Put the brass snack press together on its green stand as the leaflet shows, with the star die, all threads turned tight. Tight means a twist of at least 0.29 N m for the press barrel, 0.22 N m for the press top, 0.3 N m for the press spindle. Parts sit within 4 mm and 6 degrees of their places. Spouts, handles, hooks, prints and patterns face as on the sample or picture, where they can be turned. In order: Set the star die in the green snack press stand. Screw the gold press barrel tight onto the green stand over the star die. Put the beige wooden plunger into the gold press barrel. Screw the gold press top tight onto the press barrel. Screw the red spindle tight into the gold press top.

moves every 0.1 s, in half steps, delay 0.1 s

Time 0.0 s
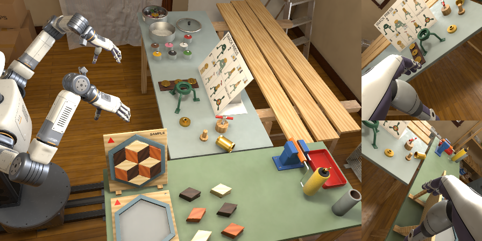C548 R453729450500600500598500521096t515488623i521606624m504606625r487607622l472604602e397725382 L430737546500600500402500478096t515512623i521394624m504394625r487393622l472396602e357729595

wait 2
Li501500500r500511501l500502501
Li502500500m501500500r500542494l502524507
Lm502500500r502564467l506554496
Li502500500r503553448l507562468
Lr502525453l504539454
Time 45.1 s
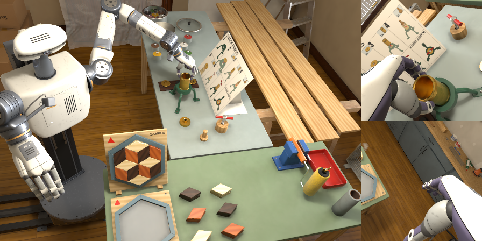C548 R429688355500600500569500428096t515488623i521606624m504606625r487607622l472604602e342684367 L529762560500600500401500513046t515486624i524423625m506425625r490460558l479460553e431693594

L501498498502586501500r500499499l500499499e523628530
L501498496502594501500
L501498496500604500500
L501498496500612500500r500499499l500499499
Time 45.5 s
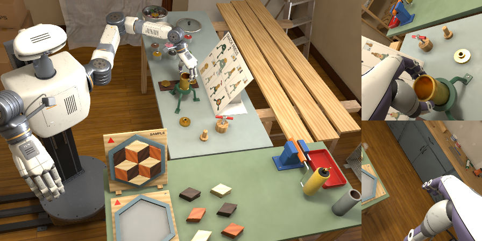C548 R429688355500600500569500428096t515488623i521606624m504606625r487607622l472604602e342684367 L529762560499600500428499569046t515486624i524423625m506425625r490459557l478459552e435719601

L498498496500616500500e596522483
L498498496501616498500
L498498496501616498500
L497498498500614500500
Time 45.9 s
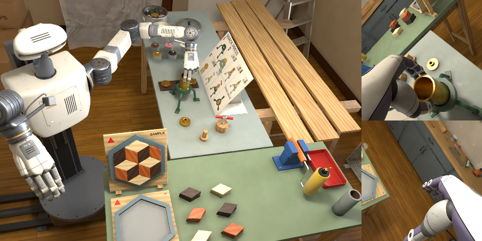C548 R429687355500600500569500428096t515488623i521606624m504606625r487607622l472604602e342683367 L529762559500600500503500600046t515486624i524423625m506425625r490458556l478458551e453726598

L497498498502616501500e590482457
L497498498502604501500t501487498i499507499m500506498r500499500e568468461
L496498499502578501500t500498500i500501500m500501500r500499500e550464469
L497498501502558501500t499502500i500498500m500498500r500501500e529454476
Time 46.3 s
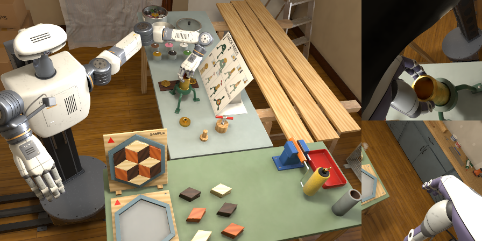C548 R429688355500600500569500428096t515488623i521606624m504606625r487607622l472604602e342684367 L529762559500600499572501570047t516486624i524423625m506425625r490457556l478458551e471723590

L497498501503548499500t499503500i500496500m500496500r500501500e520442477
L497500501501546498500t499507500i500492500m500490500r500501501l500501501e515442479
L498502499500518500500t499508500i500492500m500489500r500502503e506438480
L500502500500456500500t500504500m500493500r500501506l501502505e482438495
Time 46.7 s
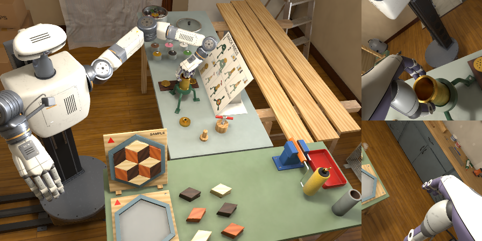C548 R429688355500600500569500428096t515488623i521606624m504606625r487607622l472604602e342684367 L528762558500600500591500542059t515491624i524417626m506418626r490458557l478459551e475712585

L503500502503406499500i499498500l501501504
L502498504501386498500t500498500r500500503l501501506
L502498504498384499500r500500502e419494541
L502498504498384499500r500500502l500501504e406516550
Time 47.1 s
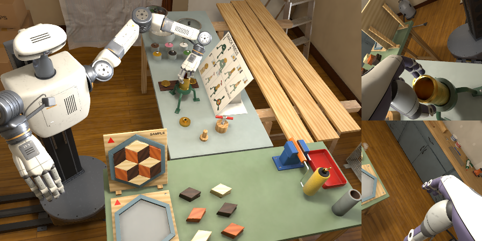C548 R429688355500600500569500428096t515488623i521606624m504606625r487607622l472604602e342684367 L529762559500600501548499588065t515494624i524413626m506413626r490460562l479460557e468701587

L501500503498384499500l500500502e400524548
L499502504500384500500r500500502l500500501e398512537
L501500503498382499500r500500502
L499500502498382499500
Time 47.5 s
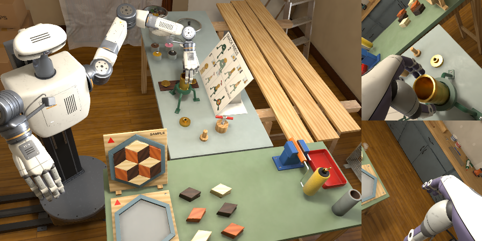C548 R429687355500600500569500428096t515488623i521606624m504606625r487607622l472604602e342684367 L529762559499600501467499595064t515493624i524413626m506413626r490460564l479461559e448704595

L497500501498394499500
L497500501498418499500
L500500500499434497500
L501502503501442498500e498416446
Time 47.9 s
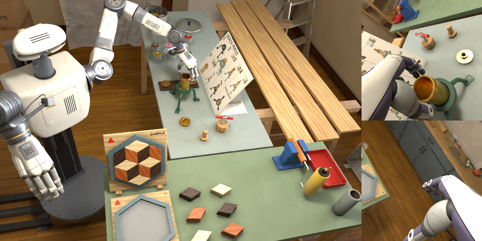C548 R428688355500600500569500428096t515488623i521606624m504606625r487607622l472604602e342684367 L529761560499600500414499552064t515493624i524413626m506413626r490460566l479461559e435688591

L499502502500446500500e499448463
L498500499500450500500e492486490
L498498499498454499500e492504504
L501500503498454499500e499502502
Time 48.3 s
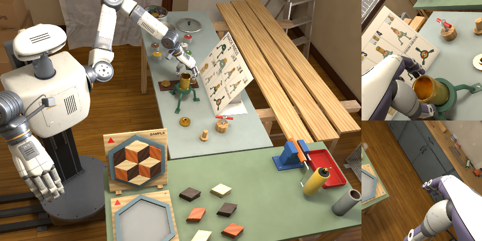C548 R429688355500600500569500428096t515488623i521606624m504606625r487607622l472604602e342684367 L529762560499600501401499516064t515493624i524413626m506413626r490460566l479461559e434677584

L501500503500456500500e505494496
L500500500500452500500e508500498
L498500499500438500500e517518511
L499500502500424500500e530528516
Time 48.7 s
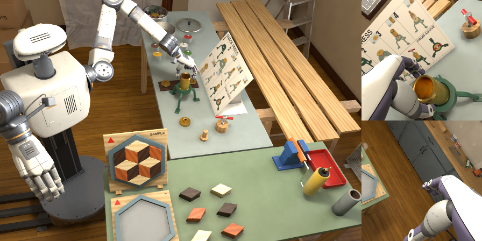C548 R429688355500600500569500428096t515488623i521606624m504606625r487607622l472604602e342684367 L529762560500600500402500482064t515493624i524413626m506413626r490460566l479461559e435677584

L501500503500412500500
L500502500500398500500
L498502496500388500500e596512483
L498502496500386500500
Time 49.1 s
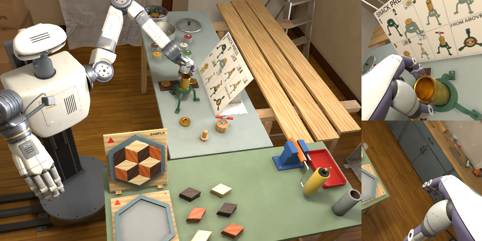C548 R429687355500600500569500428096t515488623i521606624m504606625r487607622l472604602e342684367 L528761560500600500435500424064t515493624i524413626m506413626r490460566l479461559e445679583

L497502501499384502500
L497502501501384503500
L496502495501384503500e581510459
L496502495499384502500e568480435
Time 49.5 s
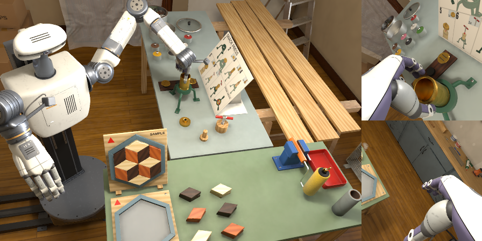C548 R429687355500600500569500428096t515488623i521606624m504606625r487607622l472604602e342684367 L528761560501600501512500401064t515493624i523413626m506413626r490460566l479461559e465683579

L498502496499386502500t500495500i500504500m500505500e556454410
L501500496499386502500e551454404
L503498495500408500500i500504500m500505500
L504498498498452499500t500496500i500505500m500505500e516498480
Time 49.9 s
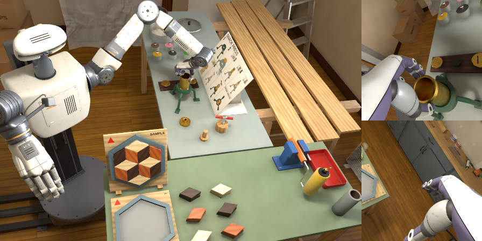C548 R429688355500600500569500428096t515488623i521606624m504606625r487607622l472604602e342684367 L528761559500600501581501442057t515489624i523417626m506418626r490460566l479461559e477677562

L499502502498486499500t500501500i500505500m500505500
L499500502t500502500i500505500m500506500
Li500505500m500506500
Li500505500m500506500
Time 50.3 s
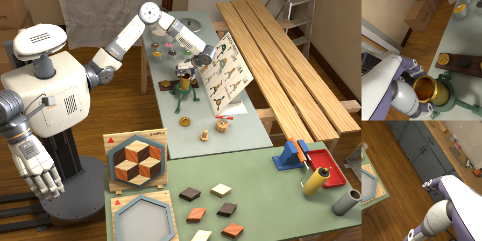C548 R429687355500600500569500428096t515488623i521606624m504606625r487607622l472604602e342684367 L528761559500600500588500452051t515489624i523422626m506424626r490460566l479461559e479676559

Lt500498500i500501500m500501499
L500500500500508500500t501490499i500504499m500504498r500500499l500500499
L502500501500544500500t501479497i499509498m500509497r500500497l500500497
L502500501500584500500t502468493i499516496m499515495l501500497
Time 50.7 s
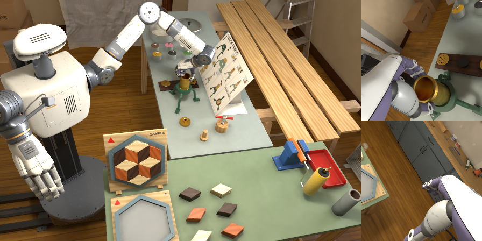C548 R429687355500600500569500428096t515488623i521606624m504606625r487607622l472604602e342684367 L528762559500600500585500448048t515488624i524423625m506425625r490460565l479461559e479676559

L501500503500606500500t502468493i499517497m499516495r500500497
L501498503500612500500t502467492i498519496m499518494r500500497l501499498
L501498503500610500500l500500498e437494549
L502498501500610500500m500517495r499500497l500500498
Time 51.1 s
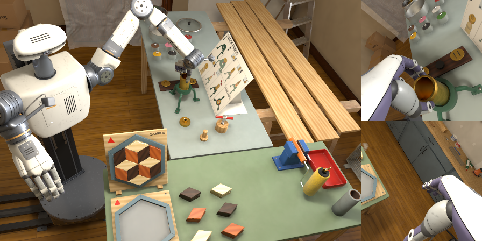C548 R429688355500600500569500428096t515488623i521606624m504606625r487607622l472604602e342684367 L528762560500600500526500403046t515486624i524424625m505426625r491460561l479460556e471672562

L502500501500610500500r499500497l500500498
L502498501500608500500
L503498499500610500500i499518496r500499498l500499498
L503500499500608500500
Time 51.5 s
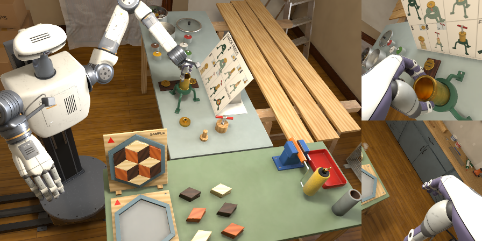C548 R429688355500600500569500428096t515488623i521606624m504606625r487607622l472604602e342684367 L528762560499600500449500414046t515486624i523424625m506426625r490460558l479460553e455672573

L501498498498604499500
L501498498498594499500r500499499l500499499e433522532
L501498498500586500500
L501498498501578498500e460548541
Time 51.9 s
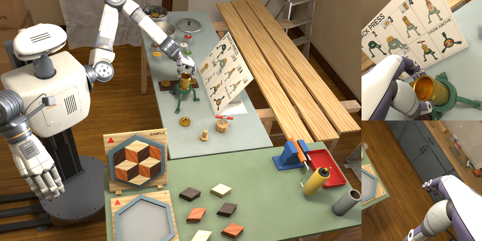C548 R429687355500600500569500428096t515488623i521606624m504606625r487607622l472604602e342684367 L529762560499600500405499470045t515486624i524424625m506426625r490459557l478459552e438676582

L501498498498572499500r500499499e462596566
L500498500498572499500e473640576
L501498498500576500500e490646564
L499498497502578501500
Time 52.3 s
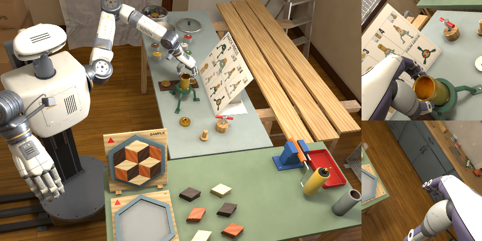C548 R429688355500600500569500428096t515488623i521606624m504606625r487607622l472604602e342684367 L529762560500600500403500524045t515486624i524424625m506426625r490458556l478458551e431694594

L499498497502586501500
L499500497500598500500
L499500497500606500500
L499498497500610500500
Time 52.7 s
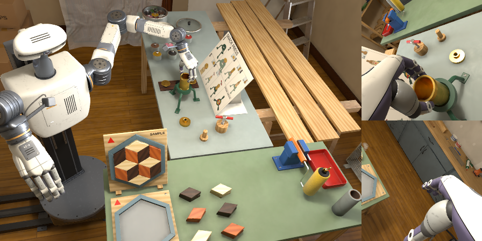C548 R429688355500600500569500428096t515488623i521606624m504606625r487607622l472604602e342684367 L529762559500600500437500578045t514486624i524424625m506426625r490458556l478458551e436716600

L498498496500610500500
L497498498500612500500
L497498498501610498500
L497500498501610498500
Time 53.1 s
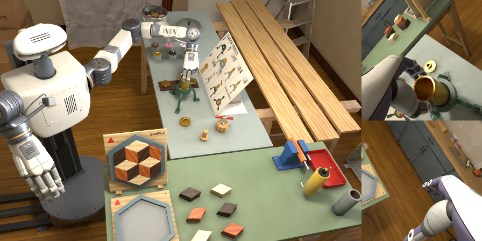C548 R429688355500600500569500428096t515488623i521606624m504606625r487607622l472604602e342684367 L529762559500600500512500599045t515486624i524424625m506427625r490458556l478458551e455724597

L497498498502596501500e576488462
L497498501502572501500e551478472
L497498501502554501500e531476480
L496500502502548501500e524476482
